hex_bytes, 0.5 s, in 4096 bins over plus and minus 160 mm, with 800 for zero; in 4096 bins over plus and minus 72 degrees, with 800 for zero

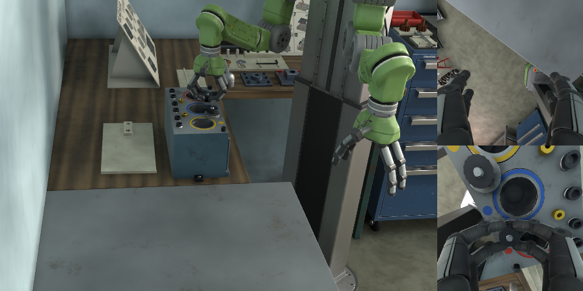R 17 858 1726, 0 100 0, -98 0 19, 9, tips 18 -13 130, 18 12 131, -18 10 130, -18 -11 131. L 369 726 1147, 0 100 0, -68 0 74, 126, tips 18 74 147, 18 -74 147, -18 -74 147, -18 74 147. Base. Camera 1017, 3 51 86, 100 -6 0

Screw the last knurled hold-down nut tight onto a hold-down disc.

7FB8057FE7FD8052ABCB98007A880880087480380086880D80079C7FF7FC8047FC800800800000800800800800800800800800800800800800800800800
